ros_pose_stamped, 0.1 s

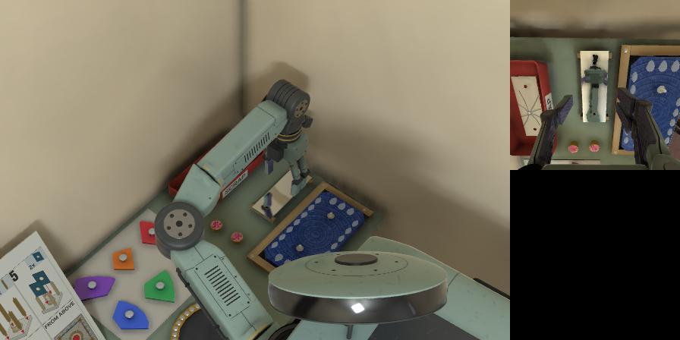R 558 -440 73, 0 0 -100, -100 6 0, 72. Base. Camera -103 618 1559, 37 -53 -76, -81 -58 1
pose: {position: {x: 0.5585, y: -0.4398, z: 0.0729}, orientation: {x: -0.685, y: 0.728, z: -0.001, w: 0.001}}
gripper: {position: 0.0723}
base: {forward: 0.0000, left: 0.0000, turn_left: 0.000}

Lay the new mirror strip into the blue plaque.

pose: {position: {x: 0.5594, y: -0.4402, z: 0.0689}, orientation: {x: -0.686, y: 0.728, z: 0.001, w: -0.001}}
base: {forward: -0.0001, left: -0.0001, turn_left: 0.000}
